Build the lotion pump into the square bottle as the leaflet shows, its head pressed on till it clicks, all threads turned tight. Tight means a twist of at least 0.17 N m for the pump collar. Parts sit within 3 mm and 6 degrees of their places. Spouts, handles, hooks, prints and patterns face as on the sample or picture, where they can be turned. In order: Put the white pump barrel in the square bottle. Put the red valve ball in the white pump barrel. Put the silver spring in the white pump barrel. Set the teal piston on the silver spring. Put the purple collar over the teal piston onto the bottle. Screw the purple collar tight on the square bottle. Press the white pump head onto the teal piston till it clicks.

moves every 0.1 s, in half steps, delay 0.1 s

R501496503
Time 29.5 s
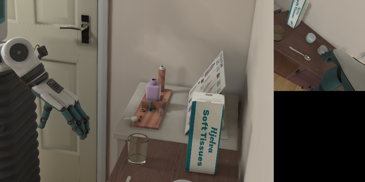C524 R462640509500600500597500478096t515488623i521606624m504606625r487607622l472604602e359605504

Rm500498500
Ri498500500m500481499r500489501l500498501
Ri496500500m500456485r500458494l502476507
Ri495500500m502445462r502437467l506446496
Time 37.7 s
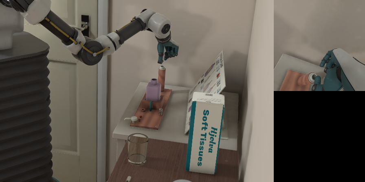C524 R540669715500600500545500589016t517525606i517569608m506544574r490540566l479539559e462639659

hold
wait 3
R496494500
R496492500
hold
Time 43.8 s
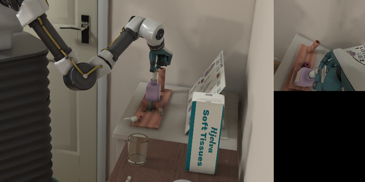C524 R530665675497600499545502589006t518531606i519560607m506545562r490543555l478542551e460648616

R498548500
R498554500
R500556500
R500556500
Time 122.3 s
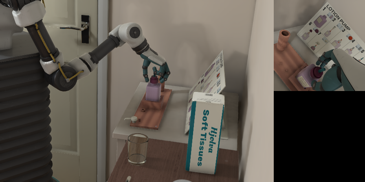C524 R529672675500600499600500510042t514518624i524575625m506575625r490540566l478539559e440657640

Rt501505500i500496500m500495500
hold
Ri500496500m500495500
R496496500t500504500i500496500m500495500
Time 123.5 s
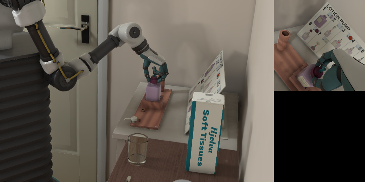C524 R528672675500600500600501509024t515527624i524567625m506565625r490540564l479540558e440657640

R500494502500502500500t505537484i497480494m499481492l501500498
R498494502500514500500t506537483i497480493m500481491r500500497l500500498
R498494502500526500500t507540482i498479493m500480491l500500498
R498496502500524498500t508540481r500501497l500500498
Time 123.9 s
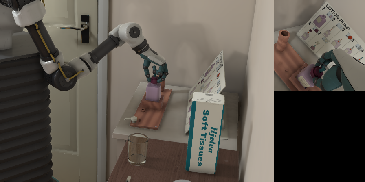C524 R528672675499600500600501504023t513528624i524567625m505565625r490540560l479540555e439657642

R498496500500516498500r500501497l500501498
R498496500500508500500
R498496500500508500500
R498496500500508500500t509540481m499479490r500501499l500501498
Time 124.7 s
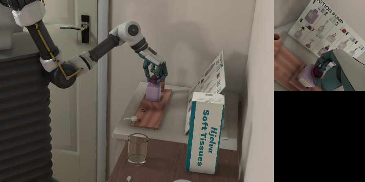C524 R528672675500600500599500488022t512528624i526566625m505565625r490542557l478542551e439657645

R498496500500508500500
R498496500500508500500t512540481i495480492r500501500
R498494500500508500500
R498494500498508500500
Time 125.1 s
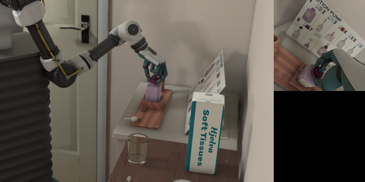C524 R528672675500600500599500484022t511528624i526565625m505565625r490542556l478542550e439656646

R498496500498510500500t514540480
R498496500500510500500
R498494498500510500500
R498494498500510500500
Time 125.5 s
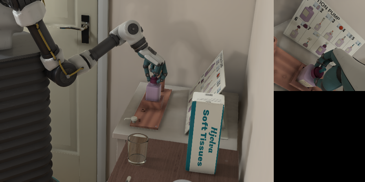C524 R528672675500600500598500478022t510528624i525565625m505565625r490543556l478542550e439656648

R498496500500510500500t516541480
R498496500500510500500
R498494498500510500500
R498496498500510500500
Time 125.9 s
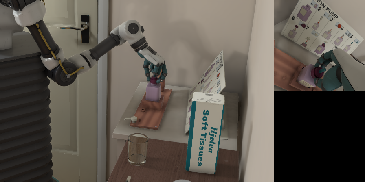C524 R528672675500600500596500473022t510528624i525565625m505565625r490543556l478542550e439656649

R498496500500510500500t518541480i495480492
hold
Rt520541479
hold
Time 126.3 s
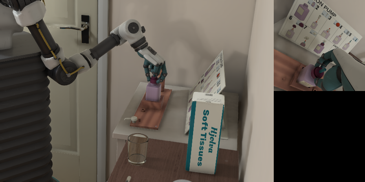C524 R528672675500600500595500470022t509528623i524565625m505565625r490543556l478542550e439655649

hold
Rt512523493i498489497m500489496
Rt499500500i500499500m500500501
Rt500498500i500502500m500502500
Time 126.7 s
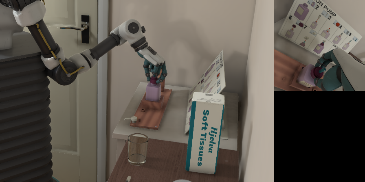C524 R528672675500600500595500470023t510527624i524566625m506565625r490543556l478542550e439655649

Rt501496500i500504500m500504500
R496496500t503490500i500511500m500510499r500499502l500499501
Rt505490500i500511500r500500504l501498505
Rt504494500i500505500r500499504l500498504
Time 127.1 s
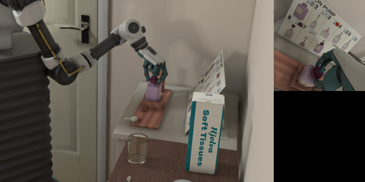C524 R528672675499600500595501469033t510522624i524571625m506570626r490543556l478542551e439655649

Rt503500500i500499500m500501500r500497504l501498506
R498496502500494500500r500498504
R498496502500482500500t501502500r500499505l501500504
R498496500500458500500m501500500l500500502
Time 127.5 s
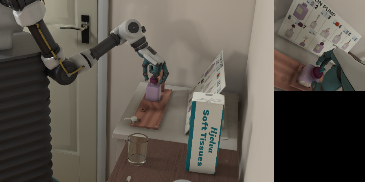C524 R528671675499600500596501471042t514518624i524575625m506575625r490540563l479539558e439655649

R498498498500424500500
R498498498500402500500r500500501l500500501
R498496500500392498500
R500496502502390500500
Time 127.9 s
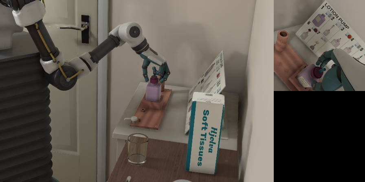C524 R528672675499600499599501515042t514518624i524575625m507575625r490540566l478539559e441657638

R498496502502388500500
R498496502502390500500
R496496500502392500500
R498484500502410500500
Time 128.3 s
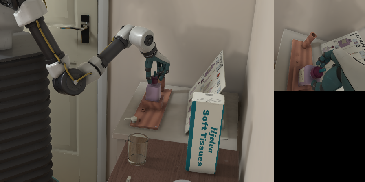C524 R529672675500600499561501580042t514518624i524575625m507575625r490540566l478539560e452653618

R498464500502444502500
R498440500502466502500
R496420498502472500500
R488424480500468500500
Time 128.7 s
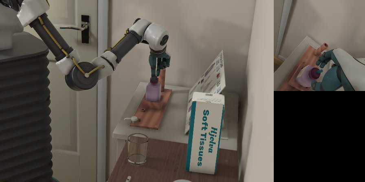C524 R529666675500600500519500598042t514518624i524575625m507575625r490540566l478539560e463646614

R473450454500464500500
R462488431500462502500
R458520418500464502500
R458546418502468502500
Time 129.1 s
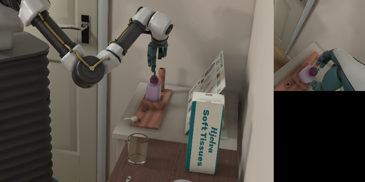C524 R524656667500600500494501600042t514518624i524575625m507575625r490540566l478539560e468638602

R459564424502472500500
R462574431500476500500
R464578435500478500500
R467576438500480500500
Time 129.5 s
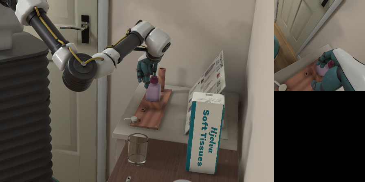C524 R516671650500600500472500596042t514518624i524575625m507575625r490540566l478539560e462628579

R469574442500482500500
R474566452500488500500
R480556467500492500500
R488536482
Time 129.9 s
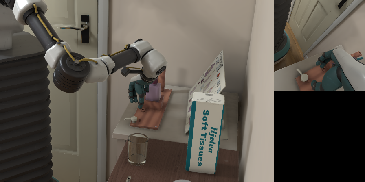C524 R510686639500600500462500592042t514518624i524575625m507575625r490540566l478539560e457627573

hold
hold
hold
hold
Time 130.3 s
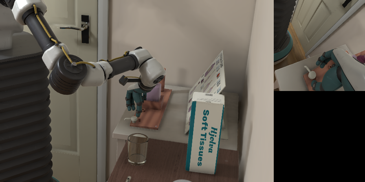C524 R509689637500600500460500592042t514518624i524575625m507575625r490540566l478539560e456628574

R500508500
R500520498
R498526500
R496524500
R496518501
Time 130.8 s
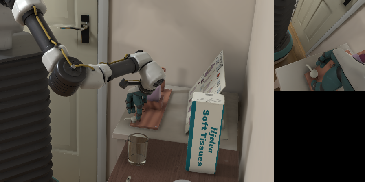C524 R510693637500600501461499592042t514518624i524575625m507575625r490540566l478539560e455631575

R498510500
hold
hold
R498498502
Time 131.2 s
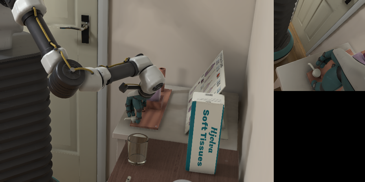C524 R509696637500600500460500592042t514518624i524575625m507575625r490540566l478539560e454633577

hold
hold
Rt501504500i500496500m500495500
hold
Ri500495500m500495500
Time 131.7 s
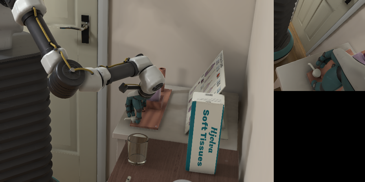C524 R509696637500600500461500592040t514519624i524574625m507574625r490540566l478539560e454634577

Rt500503500i500496500m500495500
Ri500496500m500495500
Rt500503500i500496500m500495500
Rt500503500i500496500m500495500
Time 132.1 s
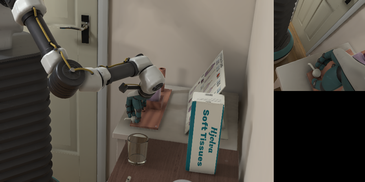C524 R509696637500600500461500592029t515523624i524568625m507567625r490540566l478539560e454634577

Ri500496500m500495500
Rt500503500i500496500m500495500
Rt500503500i500496500m500495500
Rt500503500i500495500m500495500
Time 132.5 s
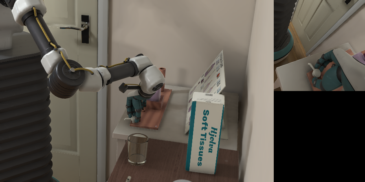C524 R509696637500600500461500592020t515526624i524563625m507561625r490540566l478539560e454634577

Rt500503500i500495500m500495500
Rt500499500i500495500m500500499
Rt500504499i499499499m499498498
Rt501513497i499496498m499495497r500500498l501500498
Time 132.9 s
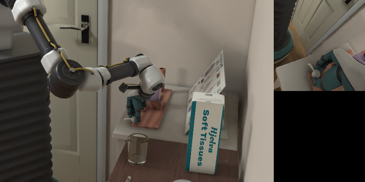C524 R509696637500600500461500592017t515526624i524559626m507558626r490540566l478539560e454634577

Rt502520495i498494497m499491497r500500497
R498494500t501514497i499494498m500493498l501500497
R498490500i499493498r500500497l501500497
R498480502m500493497r500500497
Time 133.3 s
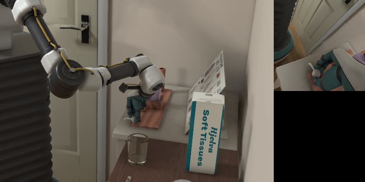C524 R509696637500600500461500592015t515529624i524559625m506557625r490540563l479539557e454633577

R498470502l500500498
R501450506498502500500r500500497l500500498
R506424515500508500500
R514406530500514500500r500501497l500501498
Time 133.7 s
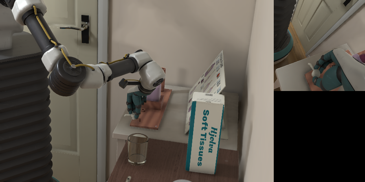C524 R509690637500600500461500592015t515528624i524559625m506557625r490540560l479539555e456630574

R521404545500522500500
R525406556500526500500t501515496m499492497r500501498l500501498
R525406556500528500500r500501498
R525412558500526500500l500501499
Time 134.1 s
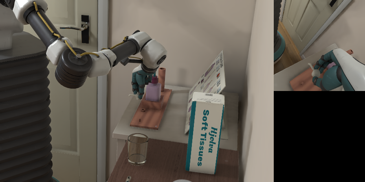C524 R514670646500600500476500597014t515528624i524559625m506557625r490541557l478540552e462622574

R527424560500522500500r500501499l500501499
R529440562500518500500
R529458562500512500500
R525476558500506500500t501514496m500492496r499501500
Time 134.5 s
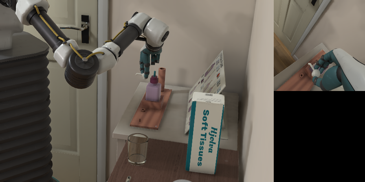C524 R520656658500600500491500600014t515529624i524559625m506557626r490542556l478541551e467631589

R524488553
R522494549500502500500
R520498547
R517498542
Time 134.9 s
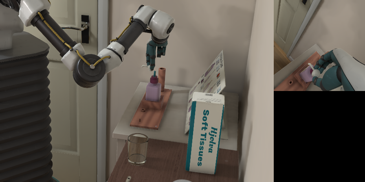C524 R525654668499600500493500600014t515528624i524559625m506557625r490542556l478541551e470637603

R515498538t501515496
R510498529
Rt501516495i498493497
R498496504t501517495
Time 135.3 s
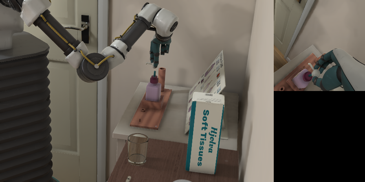C524 R529654676499600500493500600014t515528624i524559625m506557625r490543556l478541551e471639617

Ri498492497m499491495
hold
R498498500500498498500t501518494
R500508502500488496500
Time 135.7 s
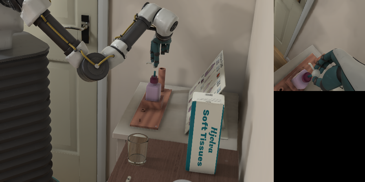C524 R529654676499600500493500600014t515529624i523559625m506556625r490543556l478541551e471639617

R500520502501480494500
R498520502500484496500t501518494i499491497m500491495
R498512500
R498504500
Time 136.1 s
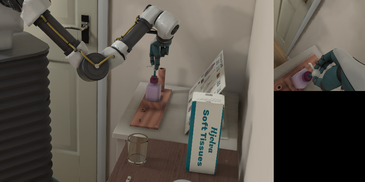C524 R529658676502600500484500599014t515529624i524559625m505557625r490543556l478541551e471639618

hold
hold
R496500500t501526490i497487495m500487493
R494498497t502528489i497486495m499486493
